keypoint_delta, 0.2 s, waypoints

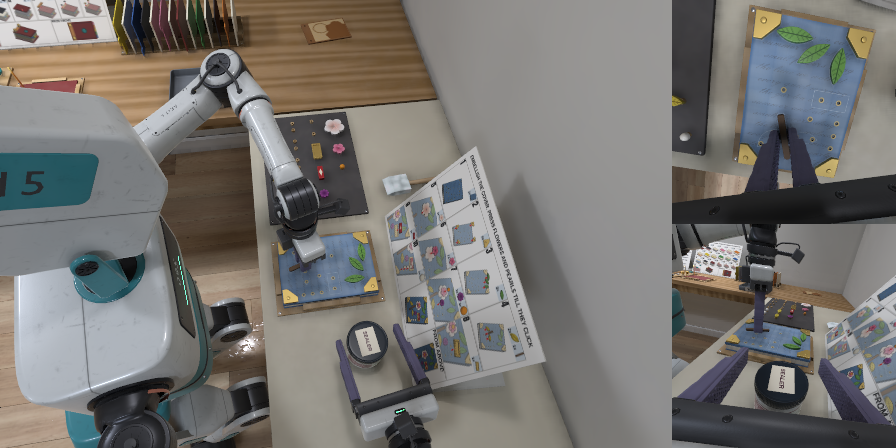R 90 803 201, -26 31 92, 96 0 28, 105. L -45 863 390, 0 100 0, 46 0 -89, 15. Base. Camera 898, 3 87 49, 100 -3 0

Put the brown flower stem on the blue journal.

R500500500500500500500500500 L500496500504500492496500508
